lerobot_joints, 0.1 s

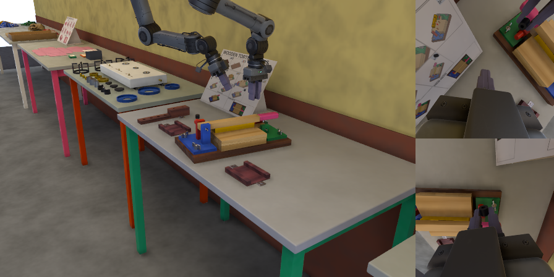R joints 63 27 -87 60 -69 -16 1, 540 -232 975, -1 -1 -100, 88 48 -1, 19. L joints 10 2 -47 87 -2 -62 18, 457 -83 979, 43 -28 -86, -55 -84 0, 0. Torso joints 667. Base. Camera 154 -1701 1407, 12 92 -38, 99 -13 0
{"right_j1.pos": 62.9, "right_j2.pos": 27.5, "right_j3.pos": -87.5, "right_j4.pos": 60.0, "right_j5.pos": -69.3, "right_j6.pos": -15.6, "right_j7.pos": 0.8, "right_grip.pos": 20, "left_j1.pos": 10.0, "left_j2.pos": 2.3, "left_j3.pos": -47.1, "left_j4.pos": 86.6, "left_j5.pos": -2.0, "left_j6.pos": -62.1, "left_j7.pos": 17.7, "left_grip.pos": 0, "t1.pos": 666.6, "forward.pos": 0.0, "left.pos": 0.0, "turn_left.pos": 0.0}

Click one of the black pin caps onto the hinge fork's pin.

{"right_j1.pos": 62.8, "right_j2.pos": 27.5, "right_j3.pos": -87.4, "right_j4.pos": 60.0, "right_j5.pos": -69.3, "right_j6.pos": -15.5, "right_j7.pos": 0.7, "right_grip.pos": 0, "left_j1.pos": 9.9, "left_j2.pos": 2.2, "left_j3.pos": -47.1, "left_j4.pos": 86.6, "left_j5.pos": -2.1, "left_j6.pos": -62.2, "left_j7.pos": 17.8, "left_grip.pos": 0, "t1.pos": 666.6, "forward.pos": 43.0, "left.pos": -20.8, "turn_left.pos": -5.6}
